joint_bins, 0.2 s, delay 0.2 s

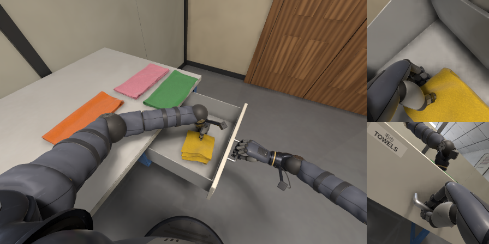R joints 36 52 -70 83 -17 41 63, 488 -147 667, 19 62 -77, 22 73 64, 0, tips 17 40 124, 20 50 125, 6 44 123, -12 47 121, -27 59 109. L joints 61 16 -83 75 46 -66 49, 571 11 647, -23 7 -97, -93 27 24, 18, tips 16 -31 124, 21 -64 125, 4 -64 125, -13 -64 121, -28 -66 109. Torso joints 572. Base. Head 12 50. Camera 127 16 1279, 63 13 -77, 21 -98 0

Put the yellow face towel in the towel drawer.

128 128 128 128 128 128 128 0 128 128 128 128 128 128 128 128 128 128 128 128 128 128 128 127 128 128 128 123 131 130 96 129 128 128 128 126 128 128 125 128 128 125 128 128 125 128 128 128 128 128 128 128
